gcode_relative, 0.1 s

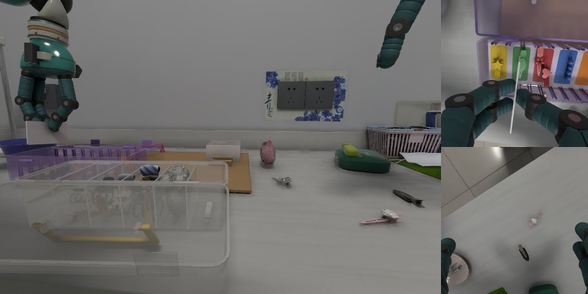R 438 -33 942, 0 0 -100, 0 100 0, 126, tips 0 -75 146, 12 74 147, -12 74 147. L 314 551 859, -11 -1 -99, 52 -85 -5, 0, tips 0 8 145, 12 -6 147, -12 -7 146. Base. Head 34 10. Camera 163 52 884, 81 56 -17, 56 -83 0

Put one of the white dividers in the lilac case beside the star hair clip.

T2 G91 G1 X-0.4 Y0.3 Z-0.3
